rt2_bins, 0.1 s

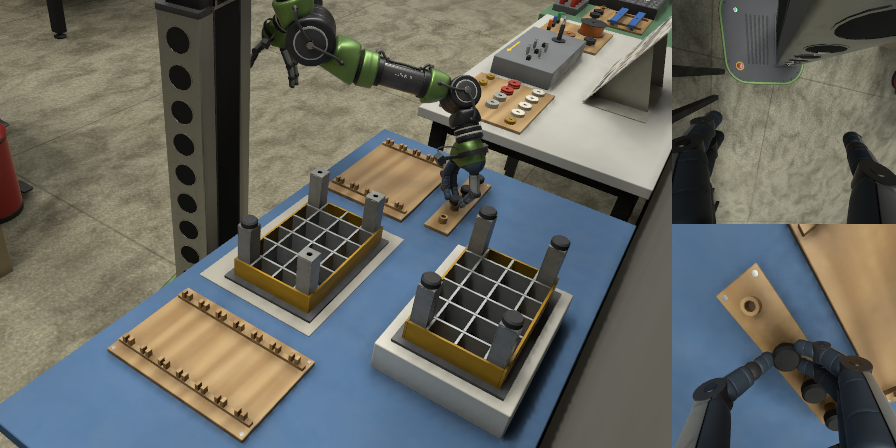R 587 -75 41, 0 0 -100, -77 64 0, 21, tips 0 -19 144, 12 20 146, -12 20 147. L -48 224 78, -10 0 -99, -99 5 10, 126, tips 0 75 145, 12 -74 147, -12 -74 147. Base. Camera 719 -1307 822, -26 76 -60, 92 39 9

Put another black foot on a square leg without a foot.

0 128 128 137 128 128 128 242 128 128 129 128 128 128 128 128 128 128 128 128 128 128 128 0 128 128 128 128 128 128 128 128 128 128 128 128
